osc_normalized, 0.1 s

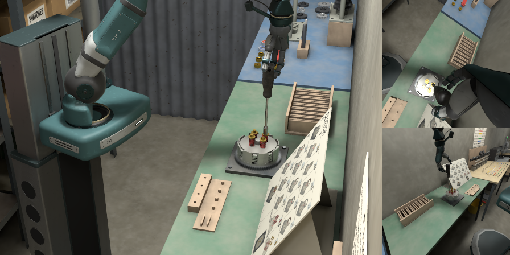R 456 335 300, 4 -60 -80, -5 80 -60, 54, tips 15 12 124, 24 81 125, 6 82 126. Base. Camera 1182 -1097 1041, -50 71 -50, 83 56 -2

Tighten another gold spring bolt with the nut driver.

[-0.004, -0.003, 0.003, -0.005, 0.011, 0.358, -0.13, 0.000, 0.000, 0.000, 0.000, 0.000, 0.000, 0.000, 0.000, 0.000, 0.000, 0.000, 0.000]
